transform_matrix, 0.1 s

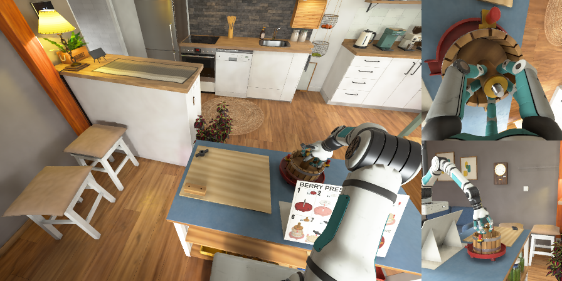R 727 -225 161, 30 11 -95, 59 -80 10, 40, tips 0 -28 145, 28 -10 145, 17 23 145, -16 22 145, -27 -10 145. Base. Camera 25 200 877, 71 13 -69, 18 -98 0
matrix: 0.745 0.594 0.303 0.727 0.591 -0.799 0.111 -0.225 0.308 0.097 -0.947 0.161; gripper: 0.040; thumb: 0.000 -0.028 0.145; index: 0.028 -0.010 0.145; middle: 0.017 0.023 0.145; ring: -0.016 0.022 0.145; little: -0.027 -0.010 0.145
base: 0.000 0.000 0.000

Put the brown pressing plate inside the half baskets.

matrix: 0.745 0.594 0.303 0.727 0.591 -0.799 0.111 -0.226 0.308 0.096 -0.947 0.162; gripper: 0.041; thumb: 0.000 -0.029 0.145; index: 0.029 -0.010 0.145; middle: 0.017 0.024 0.145; ring: -0.016 0.023 0.145; little: -0.028 -0.010 0.145
